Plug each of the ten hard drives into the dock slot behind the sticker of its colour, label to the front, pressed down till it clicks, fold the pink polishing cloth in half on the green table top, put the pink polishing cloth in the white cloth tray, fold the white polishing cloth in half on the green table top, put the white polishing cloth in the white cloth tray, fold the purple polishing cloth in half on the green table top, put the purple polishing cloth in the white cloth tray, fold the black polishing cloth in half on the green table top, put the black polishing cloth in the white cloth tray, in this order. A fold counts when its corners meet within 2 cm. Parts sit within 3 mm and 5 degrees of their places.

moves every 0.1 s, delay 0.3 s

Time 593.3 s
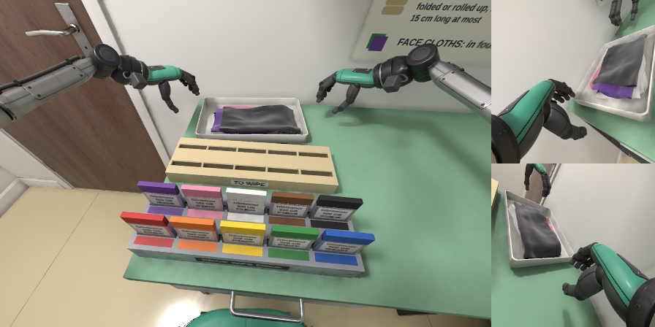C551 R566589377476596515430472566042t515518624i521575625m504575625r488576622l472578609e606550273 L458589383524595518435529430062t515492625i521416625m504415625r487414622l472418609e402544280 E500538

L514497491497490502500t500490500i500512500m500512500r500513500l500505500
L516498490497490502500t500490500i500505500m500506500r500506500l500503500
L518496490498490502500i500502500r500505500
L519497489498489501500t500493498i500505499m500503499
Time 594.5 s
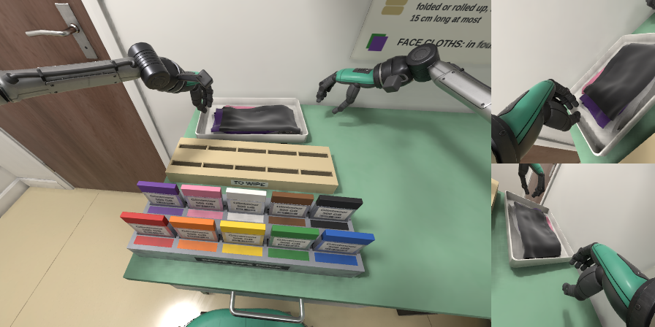C551 R566589377476596515430472566042t515518624i521575625m504575625r488576622l472578609e606550273 L476589373508598515471517406011t515465623i521440625m504438625r487438622l472435609e405531283 E500538

L506504498498489502500
L503503499498490502500
L502509500498494501500
L500515500
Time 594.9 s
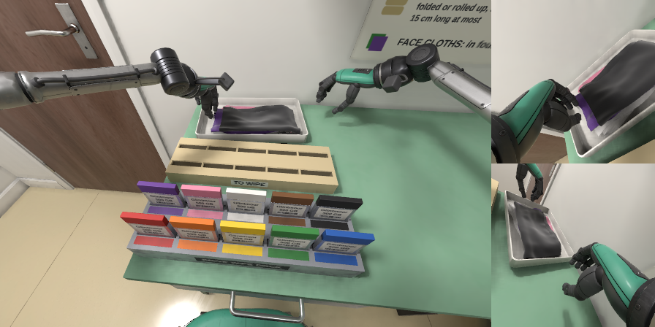C551 R566589377476596515430472566042t515518624i521575625m504575625r488576622l472578609e606550273 L480591371503599513486514402016t515468624i521438626m504438625r487438622l472435609e410531286 E500538

L500513499
hold
hold
hold
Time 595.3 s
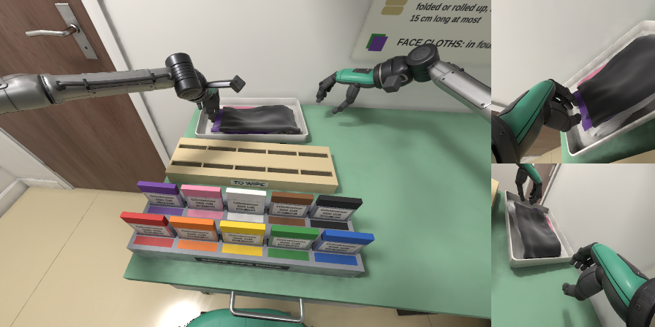C551 R566589377476596515430472566042t515518624i521575625m504575625r488576622l472578609e606550273 L480596371501599511493511401016t515469624i521438626m504438625r487438622l472435609e412533287 E500538

L500505500501500500500e502499501
L501511500502500500500
L501512500
L500510499
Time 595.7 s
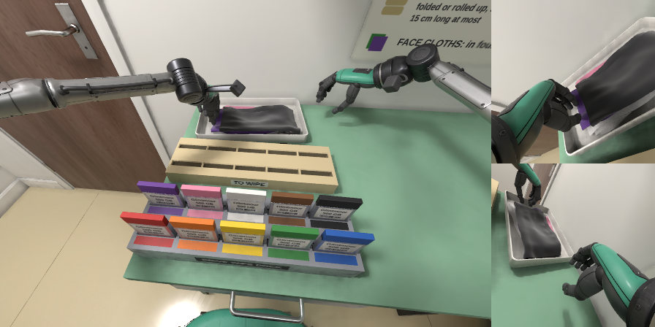C551 R566589377476596515430472566042t515518624i521575625m504575625r488576622l472578609e606550273 L481597371501599512493512401016t515469624i521438626m504438625r487438622l472435609e412533288 E500538

L500506500
L500504500
hold
hold
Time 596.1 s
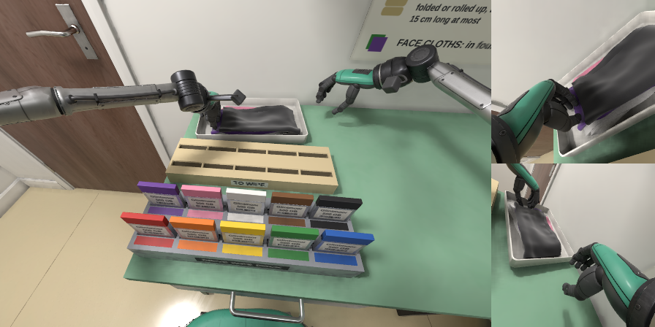C551 R566589377476596515430472566042t515518624i521575625m504575625r488576622l472578609e606550273 L481602371501599513493513401016t515469624i521438626m504438625r487438622l472435609e413535288 E500538

hold
L500501501499500500500t500503501i500497500m500498500r500497500l500497500
L500501502498500500500
L500500503t500507501i500494500m500496500r500495500l500495500
L500501504498500501500t500505500i500498500m500498500r500499500l500499500
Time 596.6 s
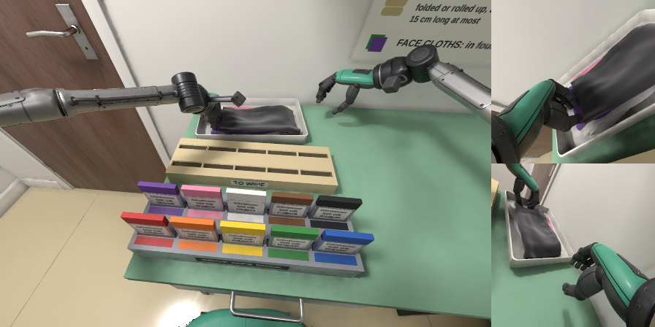C551 R566589377476596516430472566042t515518624i521575625m504575625r488576622l472578609e606550273 L481602372501599512493512401018t515469624i521437626m504436625r487436622l472434609e413536288 E500538

L500501504498500501500t500509500i500495500m500495500r500495500l500496500
L500501503498500500500t499505500i500499500m500499500r500499500l500499500
L500501503t500510499i500493500m500494500r500494500l500494500
L500501503498500500500t500507500i500495500m500498500r500498500l500498500
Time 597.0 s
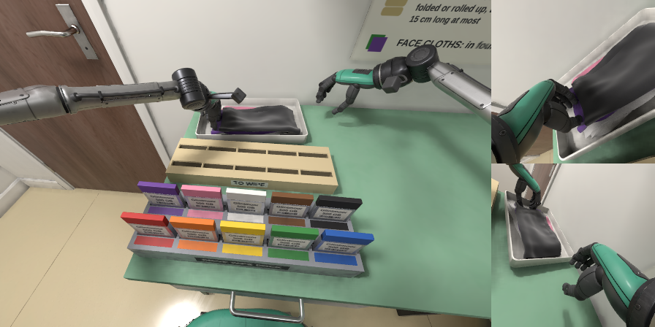C551 R566589377476596515430472566042t515518624i521575625m504575625r488576622l472578609e606550273 L481602373501600509493509401028t515475624i521433625m504432625r487431622l472430609e415535289 E500538

L500501503t500511500i500491500m500494500r500494500l500494500
L500500504t500508500i500496500m500497500r500497500l500497500
L500500503499500500500t500510500i500492500m500494500r500494500l500494500
L500500503i500493500
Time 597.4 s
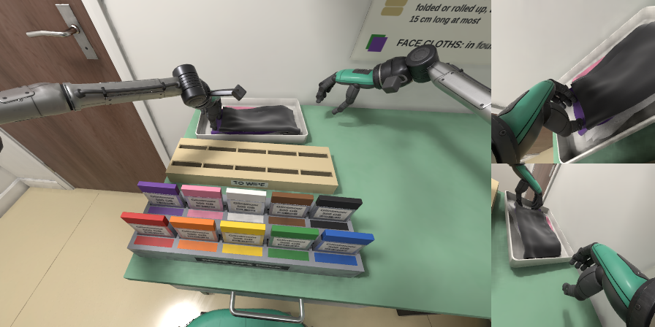C551 R566589377476596515430472566042t515518624i521575625m504575625r488576622l472578609e606550273 L481602374501600507492507401041t515483624i521426625m504427626r487426622l472425609e416536290 E500538

L500500502i500494500
Lt500502500i500496500
Lt500499500i500498500m500501500r500501500l500501500
Lt500493500i500502500m500502499r500506500l500505500
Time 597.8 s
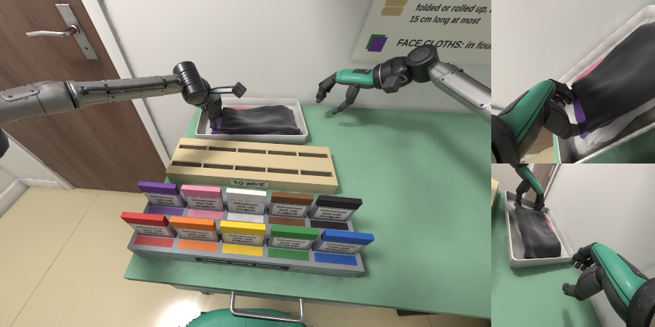C551 R566589377476596515430472566042t515518624i521575625m504575625r488576622l472578609e606550273 L481602375501600506492506400052t515489624i521421625m504423626r487422622l472420609e417536290 E500538

Lt500491500i500504500m500503499r500505500
L500500501t500493500i500503500m500501500r500502500l500502500
L500500502t501500500i500499500m500497500r500495500l500495500
L500500502t500505500i500496500m500494500r500492500l500492500
L500500502499500500500t500504500i500497500m500497500r500495500l500495500
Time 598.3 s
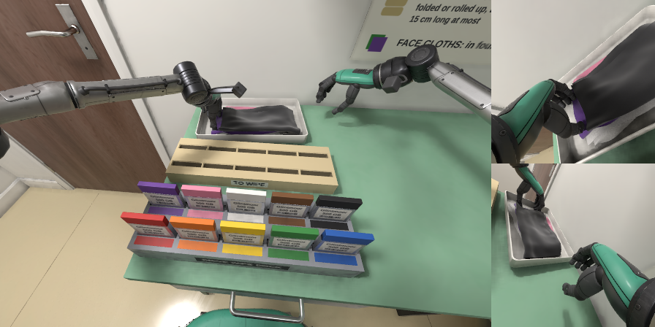C551 R566589377476596515430472566042t515518624i521575625m504575625r488576622l472578609e606550273 L481602375501600506492506400044t515483624i521423625m504425625r487427622l472425609e417536290 E500538

L500500502t500506500i500495500m500496500r500495499l500496500
L500500502m500498500r500498500
L500500502t501507500i500494500m500496500r500496500l500497500
L500500502i500494500l500498500
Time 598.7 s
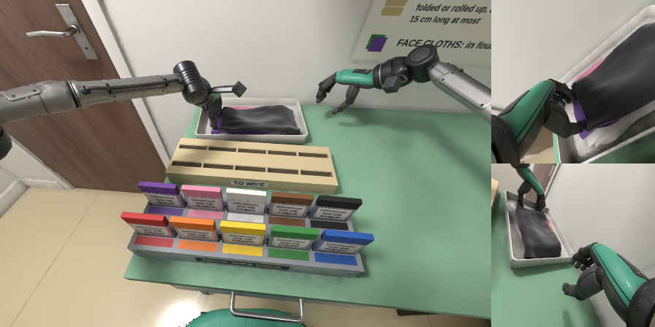C551 R566589377476596515430472566042t515518624i521575625m504575625r488576622l472578609e606550273 L481602376501600505493505400050t515485624i521421625m504420625r487420622l472418609e418536290 E500538

Lt501505500
hold
Lt500503501i500499501
Lt500502501
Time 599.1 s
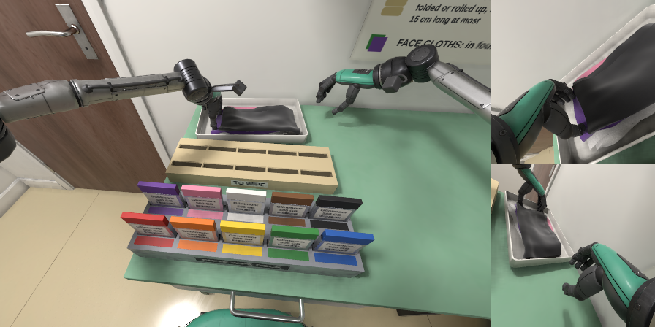C551 R566589377476596515430472566042t515518624i521575625m504575625r488576622l472578609e606550273 L481602377501600505492505400061t515491624i521415625m504416625r487416622l472414609e419536291 E500538

Li500501500
Lt500497500m500501500r500504500l500504500
Lt501489499i500505500m500502500
L500498500t501481498i500508500m500504500
L500496500t501482498i500509500m500505500r500503500l500502500
L500494500t500490498i500507499m500507499r500506500l500505500
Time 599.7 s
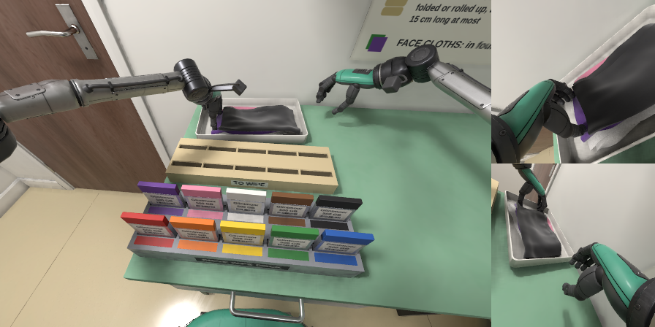C551 R566589377476596515430472566042t515518624i521575625m504575625r488576622l472578609e606550273 L481602377501600505492505400055t515487625i521417626m504417625r487419622l472418609e419536291 E500538

L500492500t500497500i500505500m500507500r500509500l500508500
L500490500t500501501i500503500m500505500r500508500l500508500
L500488500t500503501m500503501r500506500l500506500
L500486499t499509501i500498500m500498501r500496500l500496500
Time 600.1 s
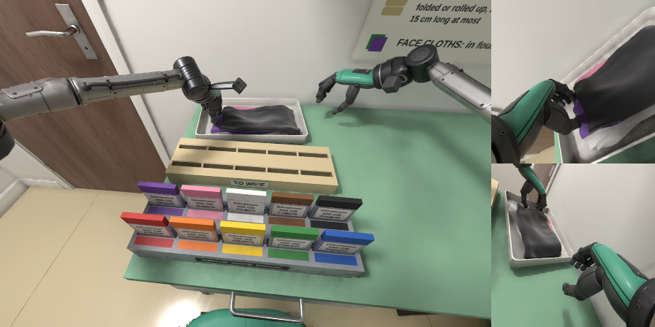C551 R566589377476596515430472566042t515518624i521575625m504575625r488576622l472578609e606550273 L481599377501600505492505400032t516473623i521426625m504426625r487427622l472424609e419535290 E500538

L500483499t499514501i500492500m500492500r500489500l500489500e499489500
L500481500t500514501i500490500m500489500r500488500l500487500
L500482500t500509500r500491500
L500488499
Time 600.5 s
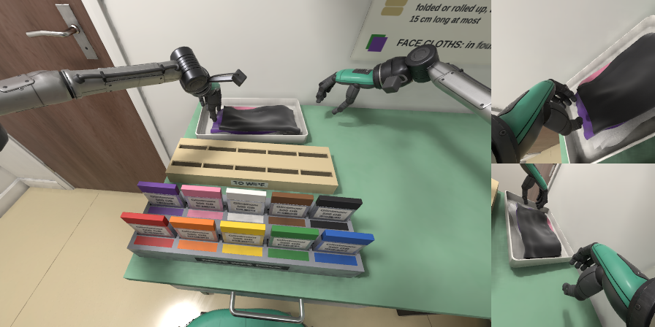C551 R566589377476596515430472566042t515518624i521575625m504575625r488576622l472578609e606550273 L481593377501600505493505400048t515484625i521421625m504422625r487422622l472419610e418532290 E500538

hold
L500499500
hold
L500500500500501500500
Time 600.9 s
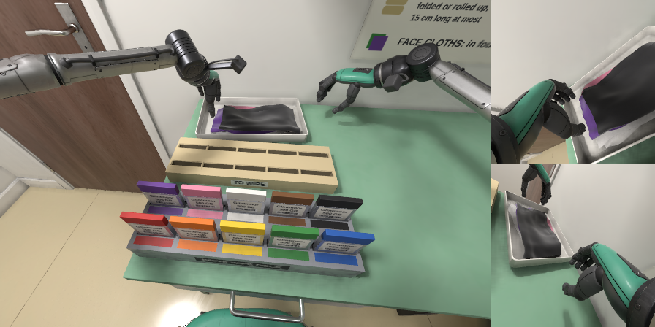C551 R566589377476596516430472566042t515518624i521575625m504575625r488576622l472578609e606550273 L481589376501600505492505400059t515490624i521416625m504416625r487415622l472414609e417530290 E500538

L498499500502505499500
L496498500503510498500
L492497501504513497500
L490497501504513497500
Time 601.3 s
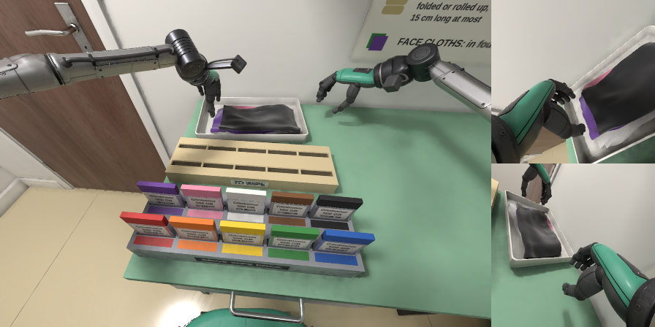C551 R566589377476596515430472566042t515518624i521575625m504575625r488576622l472578609e606550273 L481589377501600506490506401059t515490624i521416625m504416625r487415622l472414609e417530289 E500538

L486496502504513497500
L483496503503513497500
L479495505503513497500
L476496506504513497500
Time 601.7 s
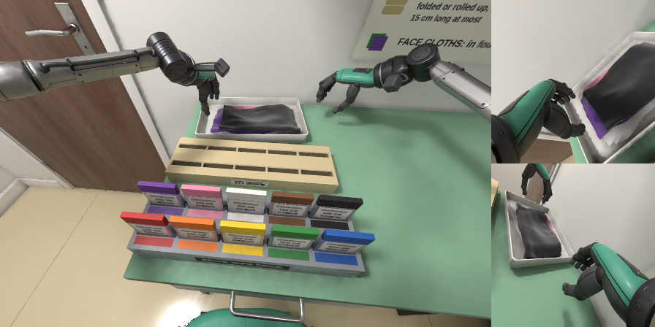C551 R566589377476596515430472566042t515518624i521575625m504575625r488576622l472578609e606550273 L476588378508599511470513406059t515490624i521416625m504416625r487415622l472414609e410532286 E500538

L474499506504513497500
L474501506504513497500
L477503506504513498500
L480504506504514498500
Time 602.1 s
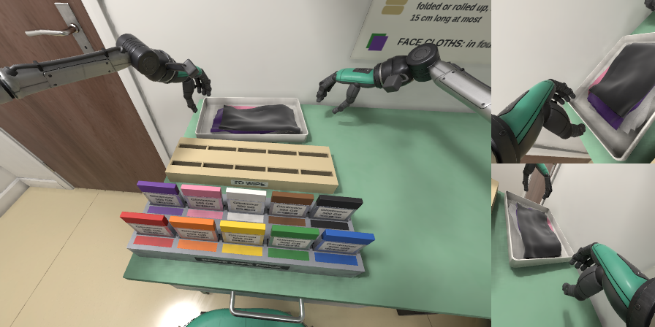C551 R566589377476596515430472566042t515518624i521575625m504575625r488576622l472578609e606550273 L468586380513598514456519412059t515490624i521416625m504416625r487415622l472414609e403535282 E500538

L485504504504514498500
L488504503504513497500
L491503502504513497500
L494502501504513497500
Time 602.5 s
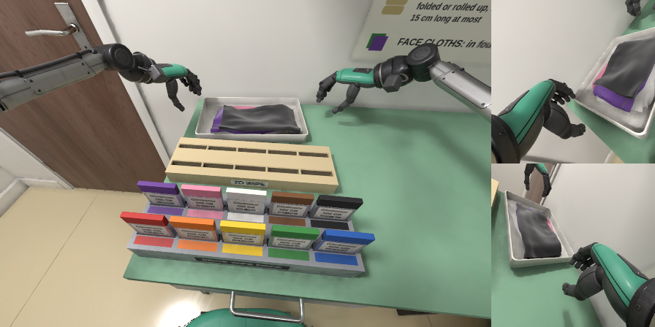C551 R566589377476596515430472566042t515518624i521575625m504575625r488576622l472578609e606550273 L460588383520597516441525424059t515490624i521416625m504416625r487415622l472414609e402541281 E500538

hold
L499500500501503500500
hold
hold
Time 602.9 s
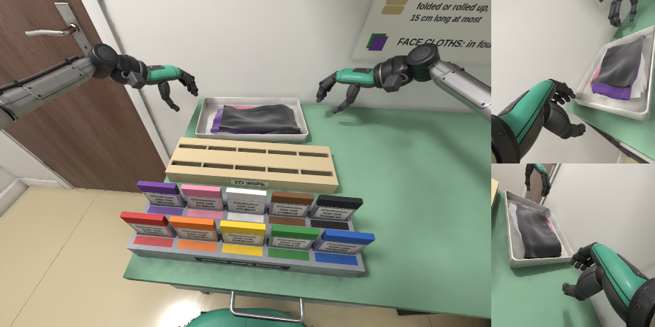C551 R566589377476596515430472566042t515518624i521575625m504575625r488576622l472578609e606550273 L458589384527595517431531435059t515490624i521416625m504416625r487415622l472414609e404547281 E500538

R500494498 L499495499e498494499
R502487497t500497500i500503500m500503500r500503500l500503500 L498488498t500502500i500498500m500498500r500498500l500498500
R504474495t500492500i500509500m500509500r500508500l500508500 L496476496t500508500i500492500m500492500r500492500l501496499
R507466492t500487500i500513500m501513500r500513500l500513499e510484494 L494469493t500513500i500487500m500487500r500487500l501492497
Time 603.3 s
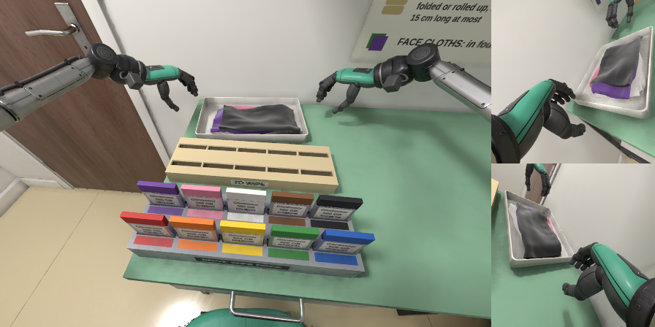C551 R566588377476596515430472566042t515518624i521575625m504575625r488576622l472578609e606550272 L458588384526595517430531436059t515490624i521416625m504416625r487415622l472414609e404546281 E500538

R511460486t500484500i500516500m501516500r500516500l500514497 L490462488t500514500i500487501m500484500r501487499l500488495
R517460479t500483500i500515500m500517500r500517500l500513495 L487460483t500514499i500487499m500486500r501489499l499489495
R521462474t500483499i500513500m500517500r500516500l500511495 L484460478t500509498r500493500l499493497
R523466471i500508500r500509500 L483463475i500496499r500495500l500496498e479485479
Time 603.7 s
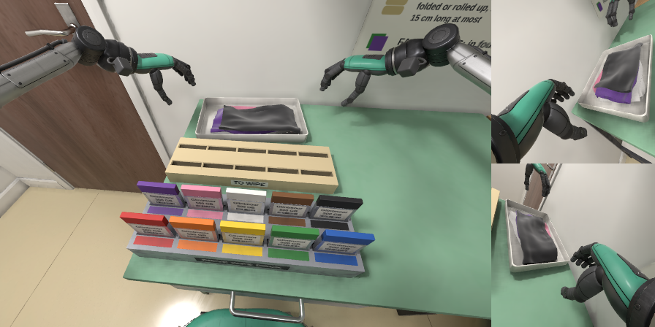C551 R570574372476596516430472566075t515502624i521592625m504592626r488593622l472594608e610544270 L454575380526595518430531436091t515505625i521400626m504400626r488401622l473402605e400541279 E500538

R522470472i500506499r500506499l500507497 L483469475r500497500l500497499e481487480
R520474475 L484474478r500498500e484489481
R515482481t500499500r500502500l500502499 L488481484
R510488488 L493488490
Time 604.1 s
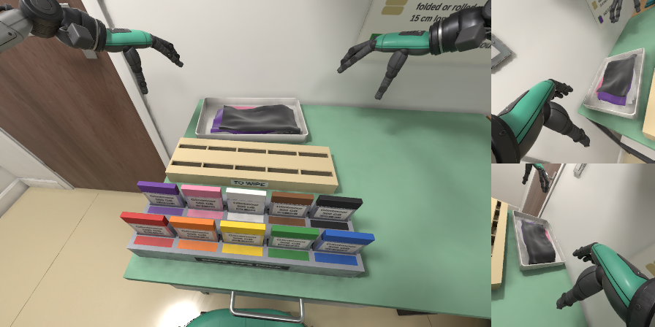C551 R578562363476596516431472566096t515489623i521603625m504606626r487605622l472603603e618540260 L448562372526595518430531436096t515512623i521395624m504394626r488394622l472396603e391535271 E500538

R504494495 L497494495
hold
hold
R500500500
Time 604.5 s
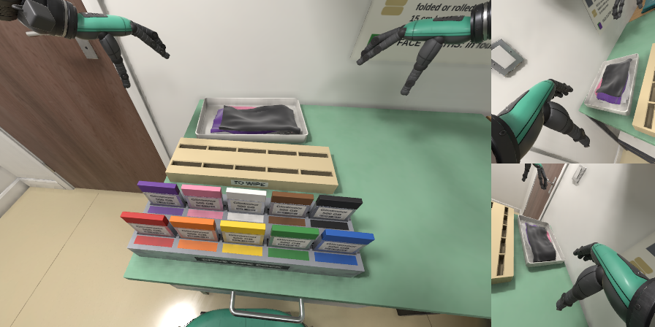C551 R582556357476596516431472566096t515488623i521606624m504606625r487607622l472605602e621538255 L444556367526595518430531436096t515512623i521395624m504394626r488393622l472396602e387533267 E500538

hold
hold
hold
hold
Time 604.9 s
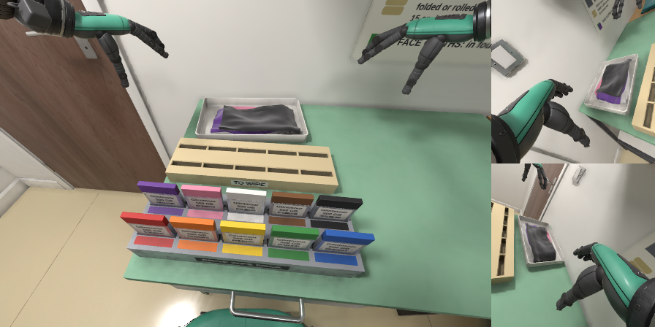C551 R582556357476596515430472566096t515488623i521606624m504606625r487607622l472605602e621538255 L444556367526595518430531436096t515512623i521395624m504394626r488393622l472396602e387533267 E500538

hold
hold
hold
hold
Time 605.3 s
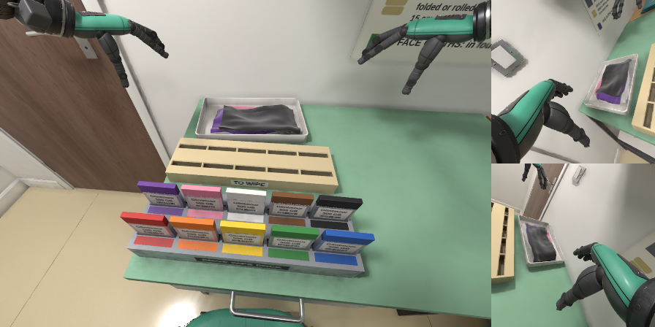C551 R582556357476596515430472566096t515488623i521606624m504606625r487607622l472605602e621538255 L444556367526595517430531436096t515512623i521395624m504394626r488393622l472396602e387533267 E500538

done
